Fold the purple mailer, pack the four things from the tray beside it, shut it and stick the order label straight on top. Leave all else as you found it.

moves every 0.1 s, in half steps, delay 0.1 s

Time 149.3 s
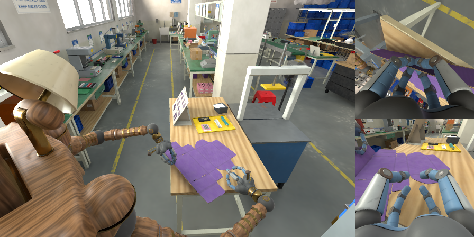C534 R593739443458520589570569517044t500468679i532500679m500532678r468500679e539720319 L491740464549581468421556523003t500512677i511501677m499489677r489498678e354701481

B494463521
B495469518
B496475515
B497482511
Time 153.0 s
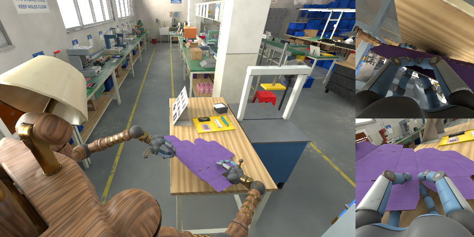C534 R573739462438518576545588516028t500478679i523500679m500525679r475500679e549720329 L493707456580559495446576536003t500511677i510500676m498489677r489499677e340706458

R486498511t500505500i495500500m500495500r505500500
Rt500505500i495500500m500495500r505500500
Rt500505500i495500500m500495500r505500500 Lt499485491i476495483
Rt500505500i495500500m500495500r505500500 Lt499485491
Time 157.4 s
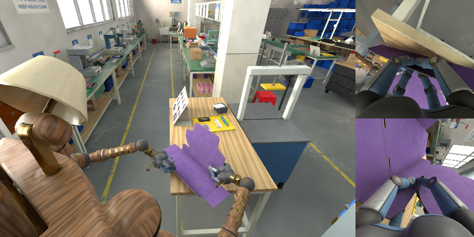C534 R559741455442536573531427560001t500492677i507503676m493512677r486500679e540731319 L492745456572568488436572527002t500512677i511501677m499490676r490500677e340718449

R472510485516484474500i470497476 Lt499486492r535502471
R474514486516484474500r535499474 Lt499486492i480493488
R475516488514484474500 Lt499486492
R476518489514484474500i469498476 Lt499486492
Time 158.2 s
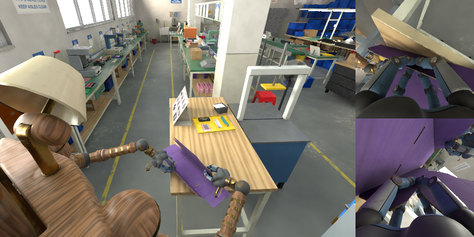C534 R552744448444539573486409538001t500491677i508503677m493512677r486501679e533737313 L492745456572568488436572527003t500512677i511501677m499490676r490500677e341717449

hold
R491510500
Ri468500475
hold
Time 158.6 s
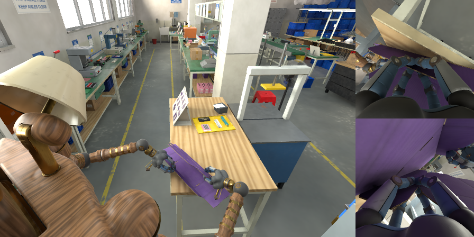C534 R550745447444540573476408532001t500491678i508502677m493512677r485501679e531738312 L492745456572568488436572527003t500512677i511501677m499490676r490500677e341718449

R494506504493498506500
R500502509485504517500e522484510
R507498514478508525500
R510496516476510529500 Lt499487493m501537465r536503469
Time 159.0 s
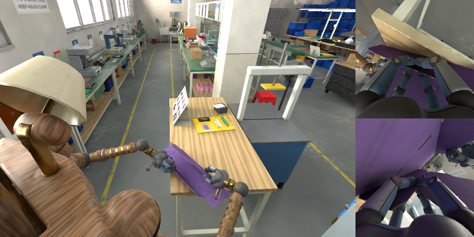C534 R551744448444539573484408536001t500491677i508502677m494512677r486502679e533736313 L492745456572568488436572527003t500512677i511501677m499490676r490500677e341717449

R511496514475512530500 L505500503497500503500
R511496514475512530500 L510496507488498512500
R513494515476514529500i468501475r536499474 L517494510482498520500
R513494515476514529500m506469477 L521492512481498522500
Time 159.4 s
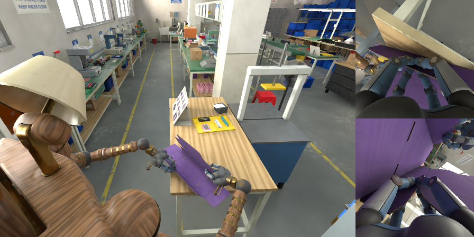C534 R554742451442537573507414550001t500492677i508502677m494512677r486501679e537733316 L493744457568572485432570522002t500513677i511502677m500491675r490500677e346713454

R511494514476514529500t500514492i479500486m504480488r523499486 L519492511481498522500t499485491i477492485m500528479r539503465
R512494517476514529500t500502499i496500498m500496498r504500498 L519494511480498524500
R514496517476514529500t500499500i501500500m500501500r499500500 L519496511480500524500e563454545
R516496518474514528500t500499499i501500499m500501499r499500499e527476519 L517498510480500524500e564456538
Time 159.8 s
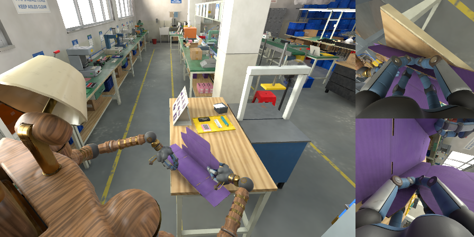C534 R558741455442537573529426561003t500490678i509502678m494513678r484502680e540730319 L496743459555580474420559512003t500512677i511502677m500490676r490499677e358704464

R517496516475514526500t500499499i501500499m500501499r499499499e525474518 L515498507482498520500e555466528
R517500516477514527500t500498499i502500500m500501499r499499499e518480519 L510500502t499483489i472494479r530501477
R516504514479514528500t500492500i509500501m502507500r494498499e513484519 Lt499485490i474493482r536503469
R515506511479514526500t500486501i515499501m504513501r488498499e512484517 L499502497499500502500t499484489i472494479r531501477
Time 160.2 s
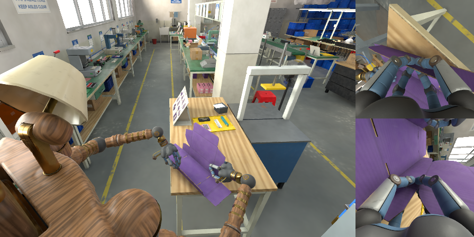C534 R562741458442538572549446568009t500487678i512502677m494516677r482502679e545726323 L499742461546582467414551507002t500512677i511502677m500490676r490499677e364700467

R515506511479514526500t500486501i515498501m504513502r485497499
R515508511478514525500m504509502
R515508511478514525500r498500500
R515508511479516526500r502501501
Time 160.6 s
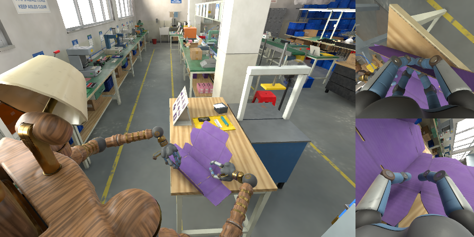C534 R566743461441538572565468569037t500472678i527500678m499529679r468499678e547723326 L499742460546582467414551507002t500512677i511502677m500490676r489498677e364700467

R521506497484512521500i501500501r503501501
R542502462491506511500
R560498431m500499500e519490469
R566498418r501500500e521490464
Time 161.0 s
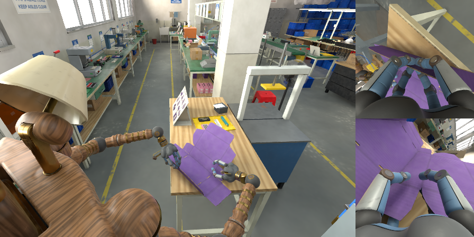C534 R573744457442537572573484567038t500472679i529500679m500530679r470500679e549722323 L499742460546582467414551507002t500512677i511502677m500490676r489498677e364700467

R560500426502498496500e521486474
R546500453508490488500
R533498476512484479500 Lt499485490i472493479
R524498491514482475500
